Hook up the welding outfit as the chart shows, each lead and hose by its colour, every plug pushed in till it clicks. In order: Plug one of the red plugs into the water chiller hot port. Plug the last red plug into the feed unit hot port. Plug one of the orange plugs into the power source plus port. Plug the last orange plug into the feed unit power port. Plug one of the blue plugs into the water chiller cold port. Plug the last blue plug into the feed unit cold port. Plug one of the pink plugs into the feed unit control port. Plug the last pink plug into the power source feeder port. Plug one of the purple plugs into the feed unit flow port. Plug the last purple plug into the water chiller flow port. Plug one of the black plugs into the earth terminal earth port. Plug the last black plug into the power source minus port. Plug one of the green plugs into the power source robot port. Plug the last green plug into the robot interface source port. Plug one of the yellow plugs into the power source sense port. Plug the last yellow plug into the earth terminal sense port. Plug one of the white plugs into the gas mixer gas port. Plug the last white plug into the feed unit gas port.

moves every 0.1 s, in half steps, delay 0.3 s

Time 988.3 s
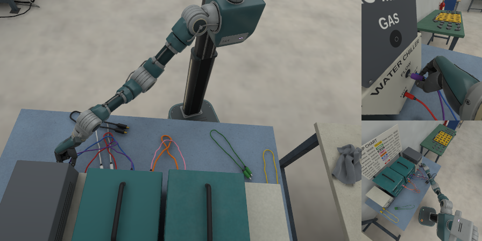C560 R403747329502582443400500496004t517534625i515561625m507545562r490543556l478542551e476720426

R502498496
R502498496
Rt501516494i503484494
Rt501519493i503481493m500500501
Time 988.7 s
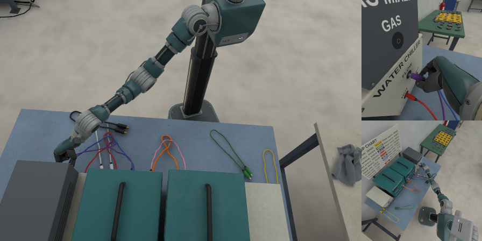C560 R403746328502582443400500496004t517534625i515561625m507545562r490543556l478542551e476718424

Rt502522491i504478491
Rt502525490i504476490
Rt503528488i505473488
Rt502529486i502470485
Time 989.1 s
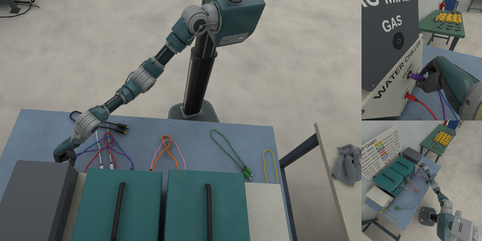C560 R403746328502582443400500496004t516534624i515561625m507545562r490543556l478542551e476718424

Rt504529487i498470485
hold
Rt507529487
hold
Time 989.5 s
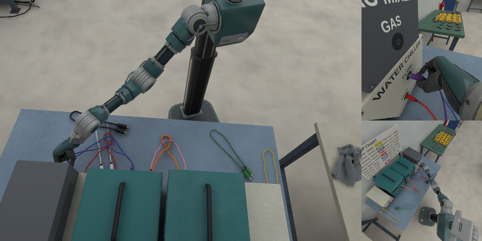C560 R403746327502582443400500496003t514535624i517561625m507545563r490543556l478542551e476718424

Rt506524490i503477490m500500499
Rt506523491i503478491
R502498502t506521492i504480492
Rt506524491i504478491
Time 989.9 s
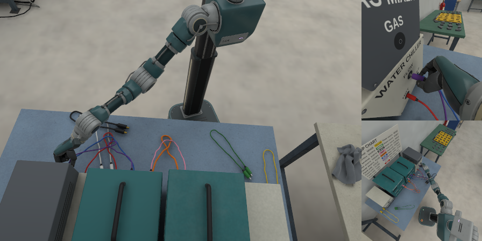C560 R403746327502582443400500496003t515535624i516561625m507545563r490543556l478542551e476718424

Rt506526489i504475489
Rt506529487i505472487
Rt506530486i504471486m500500501
Ri502470485
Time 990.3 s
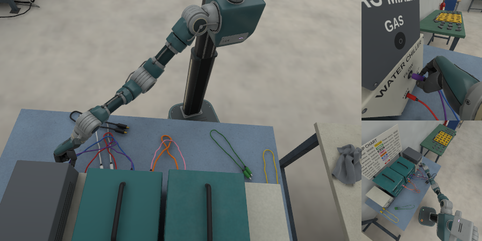C560 R403746327503582443400500496004t515534624i516561625m507545562r490543556l478542551e476718424

Rt506523491i503477491
Rt506519493i502482493m500501500
Rt506521492i501479491
Rt504522491i499477490
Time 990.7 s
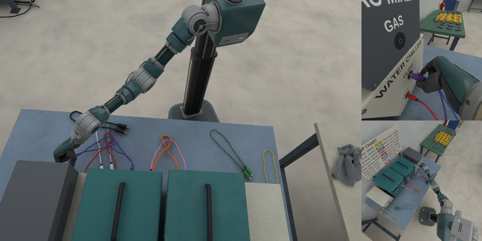C560 R403746327502582443400500496003t516535624i516561625m507545563r490543556l478542551e476718424

Rt505521492i503480492
R502496502500502500500t504525490i504477491
R502496502500504500500t505528488i505474489
R504494500498504500500t505530486i506472487
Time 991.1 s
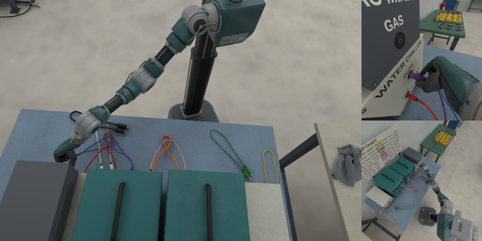C560 R404746327503582443400500496004t518534624i515561625m507546563r490543556l478542551e476718424

R504494498498504502500
R502494498500504500500
R502496500500502500500
hold
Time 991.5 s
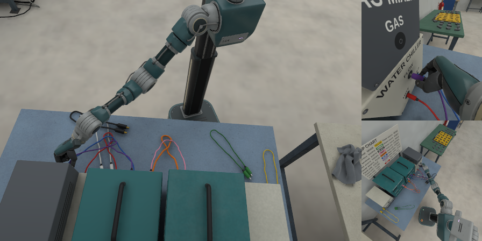C560 R404746327502582443400500497004t518535624i515561625m507546563r490543556l478542551e476718424

hold
hold
hold
hold
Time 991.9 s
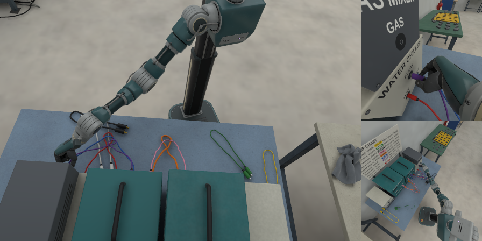C560 R404746327501582443400500499003t518535624i515561625m507546563r490543556l478542551e477718423

R500498500
R500500498
R500500494
R502500492t504529487i506471486
R502498490
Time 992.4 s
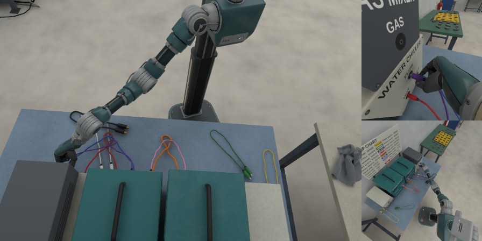C560 R404746327501582443400500499003t518535624i515561625m507546563r490543556l478542551e477718423

R504498488
R504498486
R506498484
R506498484
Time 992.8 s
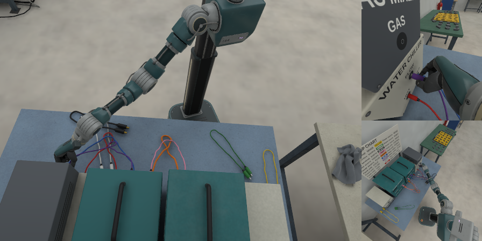C560 R404746326500582443400500499003t516535624i515561625m507546563r490543556l478542551e477717422

R506498484
hold
hold
hold
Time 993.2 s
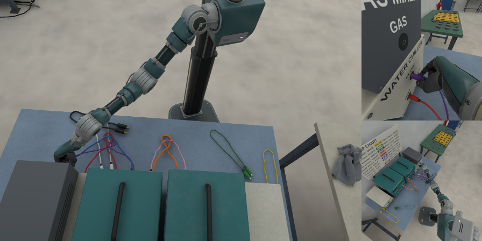C560 R404746325500582443400500499003t516535624i515561625m507546563r490543556l478542551e477717420

R506498490
R506498492
R504498498
R500498506t505522491i504477491
R502498506t501508498i501492498
Rt499500500i500501500
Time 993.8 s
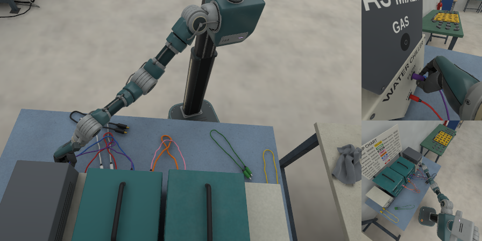C560 R404746325500582443400500500003t516535624i515561625m507546563r490543556l478542551e477717420

Rt499499500i500501500
Rt500498500i500501500
R502500502t500497500i500501500
Rt500493500i500504499m500499502r500499501l500499501
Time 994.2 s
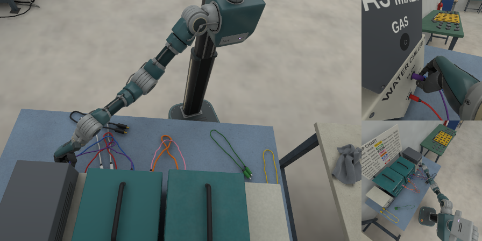C560 R404746325500582443400500499006t515534624i515564626m507546563r490543556l478542551e477717421

Rt500491500i500507499m500498506r500499502
Ri500505500m500499504r500498506l501498505
Ri500501500m500499507r500499504l500499504
R502494506i500499500m500500506r500499507l501499506
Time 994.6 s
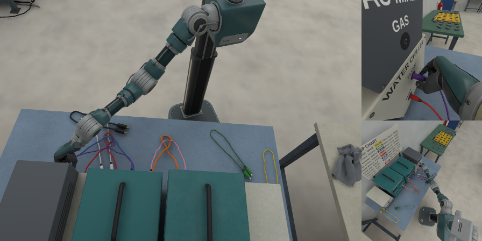C560 R404746325501582443400500499012t515529624i515567625m507545564r490543556l478541551e477717421

R502484512m500500502r500499505
R502472522m500500502r500499503l501499503
R504462534m499500502r500500502
R503460544r500500501l500500501
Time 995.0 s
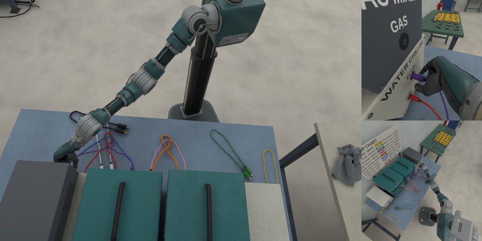C560 R404746325500582443400500499018t515524624i515570625m507543572r490541563l479540557e477718422

R503464560500502500500e489516544
R505470576500504500500m500500501e493522556
R507478590500504500500
R507484594500504500500
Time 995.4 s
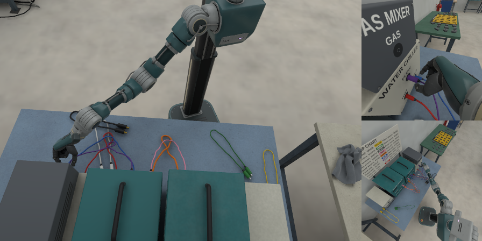C560 R404739331500582442400500499018t515524624i515570625m506543573r490540566l479539559e476720426

R505488586500504500500
R503490568
R503494540
hold
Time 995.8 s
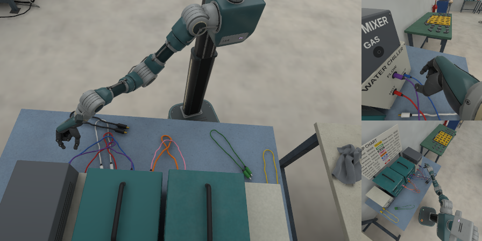C560 R404734351498582442400499503018t515524624i515570625m506543574r490540566l479539560e477728442

hold
hold
hold
hold
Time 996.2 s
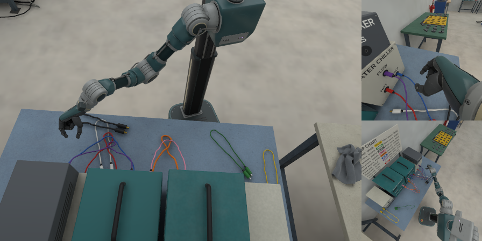C560 R405733358498582442400500503018t515524624i515570625m506543574r490540566l479539560e477729445

B502504500
B506516500
B511531500
R510494502 B515542500
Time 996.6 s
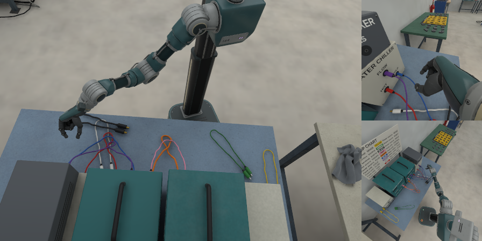C560 R405733358498582442400500503018t515524624i515570625m506543574r490540566l479539560e478729445

B516543500
B514535500
B508520500
hold
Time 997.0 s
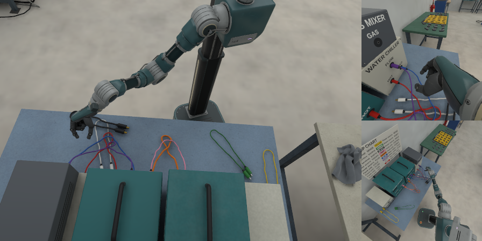C560 R419733358498582442400500503018t515524624i515570625m506543574r490540566l479539560e489729445

hold
hold
hold
hold
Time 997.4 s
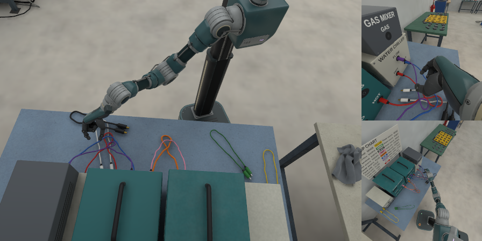C560 R426734357498582443400500504018t515524624i515570625m506543574r490540566l479539560e499729444

hold
hold
hold
hold
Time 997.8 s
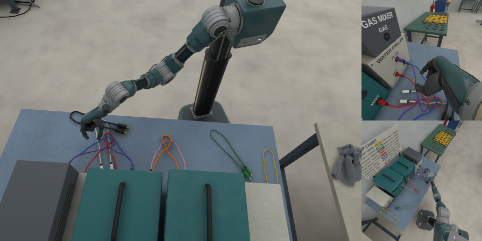C560 R427733357498582442400500503018t515524624i515570625m506543574r490540566l479539560e499729444

hold
R502502512500490500500
R502508522500480500500t500499500i500501500
R500512532500472500500
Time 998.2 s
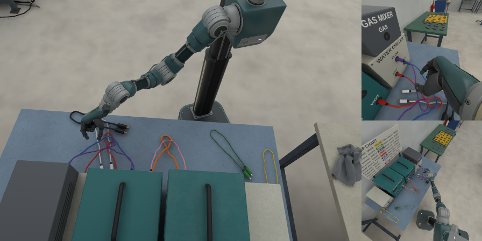C560 R426733357498582442400500503018t515524624i515570625m506543574r490540566l479539560e499729444

R500514538500466500500
R499516540502464500500
R502516538502464500500t500499500
R502514536500462502500
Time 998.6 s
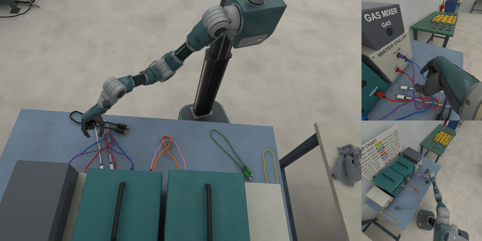C560 R426736363509582443401500484019t515523624i515571625m506543574r490540566l479539560e498729452

R502514538500462500500
R500514538500464500500
R500514536500464502500
R502516536500464502500
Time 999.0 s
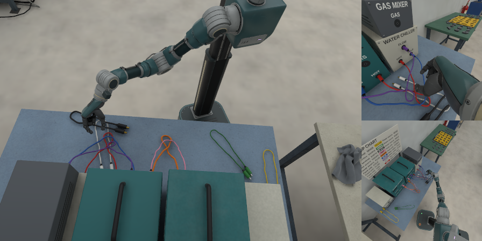C560 R427739370521583448408500461020t515522624i515571625m506543574r490540566l479539560e495727459

R502516536502464500500
R502514536502464500500
R502514536500462502500
R502516536500462502500
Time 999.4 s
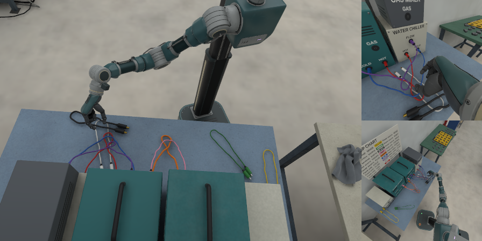C560 R427743379536583457423500436020t515522624i515571625m506543574r490540566l479539560e491723465

R502516534502464502500
R504514534502464502500
R504514534500464502500
R504516534500464500500
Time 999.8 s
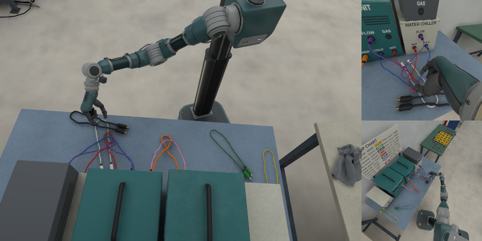C560 R427746387545584469443500418020t515522624i515571625m506543574r490540566l479539560e487719465

R506520532502466500500
R516532522502472502500
R526544512500480502500
R534552504500488500500
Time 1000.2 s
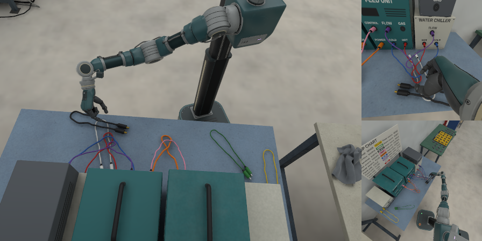C560 R427750393551584480463500407020t515522624i515571625m506543574r490540566l479539560e483714464

R534550496
R524530494
R512510498
hold
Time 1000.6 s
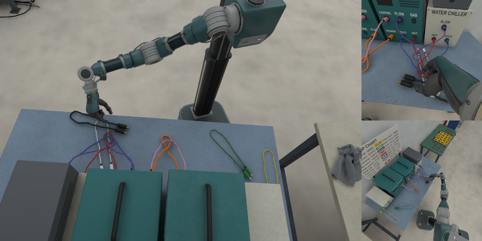C560 R433761396553584487476500403020t515522624i515571625m506543574r490540566l479539560e484716462

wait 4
R502498498
hold
hold
hold
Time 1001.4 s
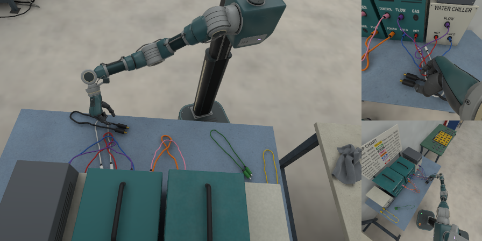C560 R434762395553584487476500403020t515522624i515571625m506543574r490540566l479539560e485717462

R514508504t500502500i500498500
R524520506t501507499i501493499m500500498r500500499l500500499
R532530508t500501500i500499500m500501500r499500500l501500500
R534532506500500502500t500507499i500493499m500500499r500500498l500500499
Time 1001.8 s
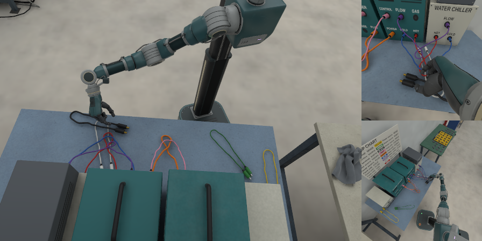C560 R434762395553584487476500403020t515522624i515571625m506543574r490540566l479539560e486718463

R530532504t499499501i499501501m500500501r500500501l500500501
R524528500t500503500i500497500r501500500l500500499
R514524496t500497501i500503501r500500501l500500501
R508520496i500502500
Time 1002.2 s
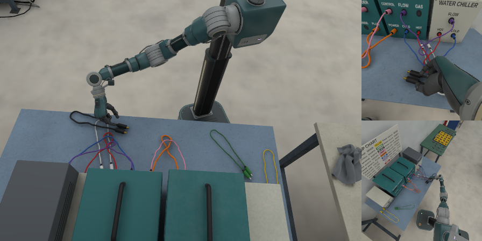C560 R440769397552584487476500403012t515528624i516566625m506543573r490540565l479539559e491723466

R504514494
R502512494t500499500
R502510496i499501500
R502508496
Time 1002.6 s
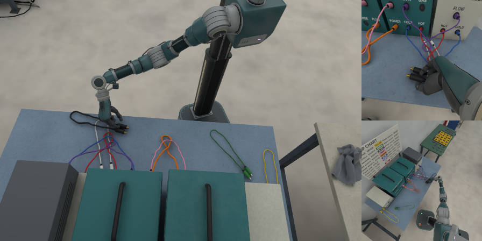C560 R443774396552584487476500403015t515526625i516568626m506543574r490540566l478539560e492724465

hold
hold
hold
Rt500506500i500495500
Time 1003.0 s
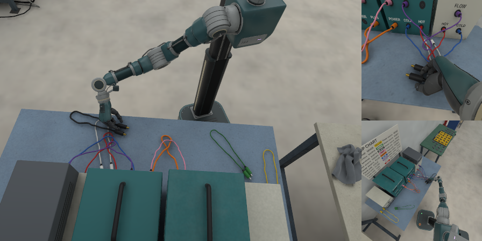C560 R443776395552584487476500403016t515525625i515568625m506543574r490540566l478539560e492724464

hold
Rt500505500i500495500
Rt500505500i501494500
Rt500507498i501492498l500500499
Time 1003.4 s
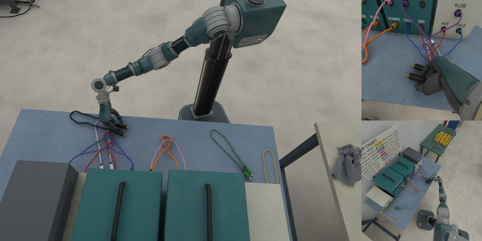C560 R443776395552584487476500403014t515526625i515567626m506543574r490540566l478539560e492724464

Rt502520493i503480493m500500497r500500497l501500497
Rt504532486i506470485
Rt504534484i506468484m500500497r500500497l501501497
Rt504535484i507467483m500500497r500500497l501500497
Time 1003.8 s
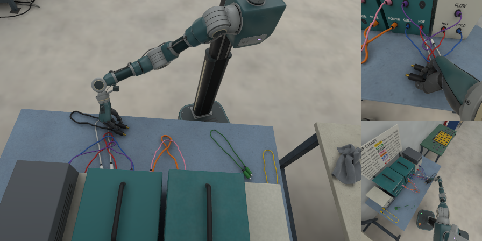C560 R443776395552584487476500403008t515531625i515563626m506543574r490540566l478539559e492724464

Rm500500497r500500497l500500498
Rt504534484m500500497r500500497l500500498
Rm500500497r500500497l500500498
hold
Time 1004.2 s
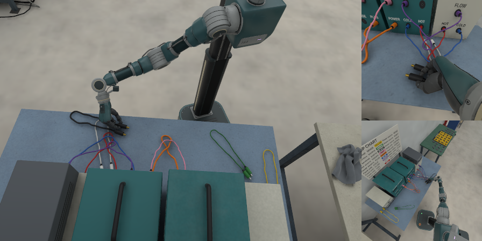C560 R443776395552584487476500403006t515532624i515562625m506544570r490540562l479540555e492724464

R502494500m500500497r500501498l500501498
R502482500
R502466500m500500497r500501498
R504448502
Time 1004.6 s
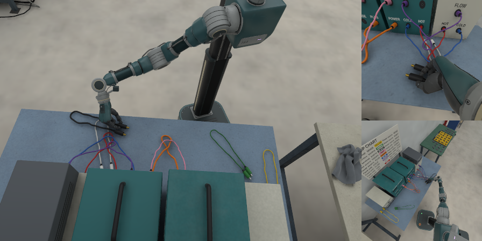C560 R443776395552584487476500403006t515532624i515562625m506544566r490540558l479540553e492724464

R506430500500500498500m500501498r499501499l500501499
R508416494500500496500
R514408484498500492500e482480504
R522408472496502486500r500502499
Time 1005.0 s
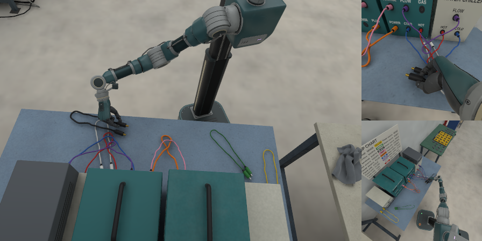C560 R443768395552584487476500403006t515532624i515562625m506544563r490541557l478541552e491724467

R528410466494504480500
R533410460494504478500
R535410460494504476500
R536412466492504476500
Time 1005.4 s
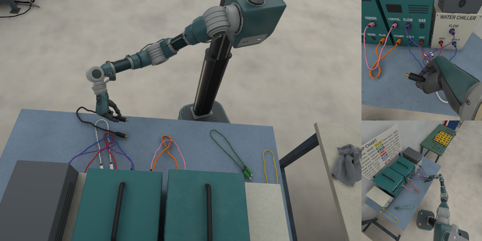C560 R446749391558580484474500403006t515532624i515562625m506545562r490543556l478542551e489721467

R538412476492504476500
R540410487492506476500
R542408493492506476500
R544408499490504474500
